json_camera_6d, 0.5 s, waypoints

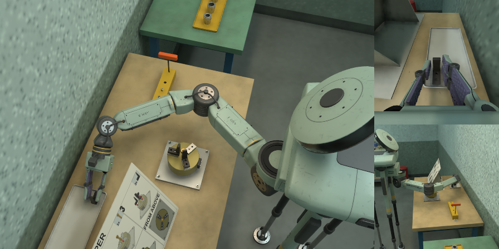R -327 245 1379, -20 98 5, -97 -21 12, 26. Base. Camera 1351, 1 -54 -84
{"arm": {"position": [-0.327, 0.245, 1.379], "rotation": [-0.127, 0.028, -0.992, -0.971, -0.207, 0.118], "gripper": 0.026}, "base": [0.000, 0.000, 0.000]}

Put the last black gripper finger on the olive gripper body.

{"arm": {"position": [-0.327, 0.245, 1.380], "rotation": [-0.127, 0.029, -0.992, -0.971, -0.208, 0.118], "gripper": 0.008}, "base": [0.000, 0.000, 0.000]}
